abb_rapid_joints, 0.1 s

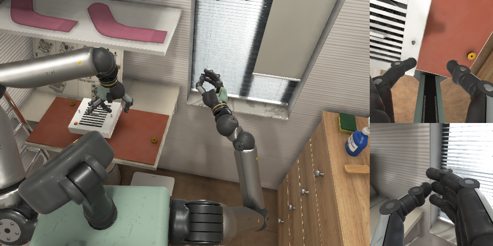R joints 19 37 9 129 -37 -32 149, 635 -261 231, 95 30 10, 30 -95 7, 0, tips 0 -8 144, 23 2 146, 0 6 147, -23 2 146. L joints 144 15 -119 97 -70 45 -99, 509 68 167, 6 0 -100, 5 -100 1, 44, tips 0 32 145, 23 -101 131, 0 -29 147, -23 -102 129. Torso joints 565. Base. Camera -184 -181 944, 63 -1 -77, 2 -100 2
T_ROB_R: MoveAbsJ [18.7,36.9,9.3,129.5,-37.2,-32.2,148.7], vmax, fine, tool0;
T_ROB_R: g_MoveTo 0.0;
T_ROB_R: Set_thumb [0.0,-7.9,144.0];
T_ROB_R: Set_index [23.0,2.2,145.7];
T_ROB_R: Set_middle [0.0,6.4,147.5];
T_ROB_R: Set_ring [-23.0,2.2,145.7];
T_ROB_L: MoveAbsJ [143.6,14.8,-119.4,97.4,-69.6,45.5,-98.7], vmax, fine, tool0;
T_ROB_L: g_MoveTo 43.5;
T_ROB_L: Set_thumb [0.0,31.7,144.8];
T_ROB_L: Set_index [23.0,-101.0,130.7];
T_ROB_L: Set_middle [0.0,-29.5,147.1];
T_ROB_L: Set_ring [-23.0,-102.2,129.1];
Set_torso [565.3];
Set_base [0.0,0.0,0.0];

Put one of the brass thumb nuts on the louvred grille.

T_ROB_R: MoveAbsJ [18.6,36.9,9.3,129.5,-37.2,-32.2,148.7], vmax, fine, tool0;
T_ROB_R: Set_thumb [0.0,-5.9,143.3];
T_ROB_R: Set_index [23.0,1.9,145.6];
T_ROB_R: Set_middle [0.0,3.2,145.5];
T_ROB_R: Set_ring [-23.0,1.9,145.6];
T_ROB_L: MoveAbsJ [140.8,11.5,-116.2,96.3,-69.5,44.6,-90.6], vmax, fine, tool0;
T_ROB_L: g_MoveTo 43.4;
T_ROB_L: Set_thumb [0.0,32.3,144.8];
T_ROB_L: Set_index [23.0,-103.3,128.4];
T_ROB_L: Set_middle [0.0,-30.2,147.0];
T_ROB_L: Set_ring [-23.0,-102.2,129.0];
Set_base [0.1,0.0,0.0];
